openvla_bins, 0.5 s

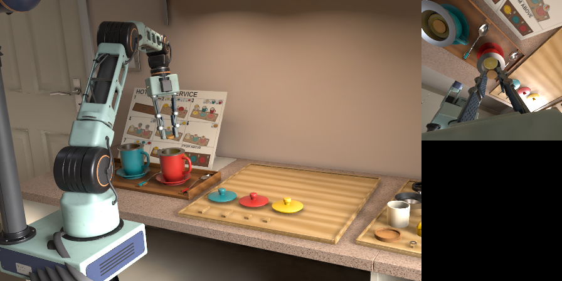R -136 -28 1748, 14 99 7, 92 -15 37, 29. Base. Camera 1411, -6 -96 -27

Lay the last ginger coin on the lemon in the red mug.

129 142 130 128 128 128 48 128 128 128
